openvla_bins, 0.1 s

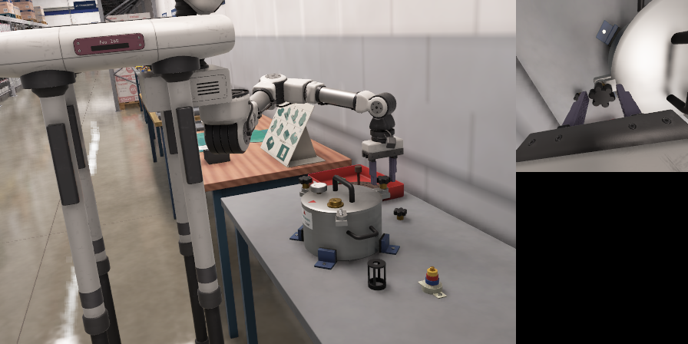R 375 21 1471, 9 95 29, -96 16 -23, 51. Base. Camera 660, -9 -95 -29

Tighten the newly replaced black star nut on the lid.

128 128 128 128 127 128 25 128 128 128
